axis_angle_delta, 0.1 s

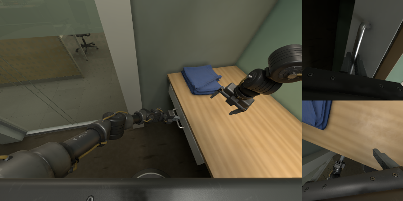R 461 -366 1042, 26 5 -97, -73 -65 -23, 108. L 537 -201 757, 16 -86 -48, 9 -47 88, 12. Base. Head 0 52. Camera 126 0 1496, 62 0 -78, 0 -100 0

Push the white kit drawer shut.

right position: 0.0 0.0 0.0
left position: 0.1 -0.5 0.1; rotation: 0.52 -0.85 0.06 0.2; gripper: 0.0
base: 0.0 0.0 0.0
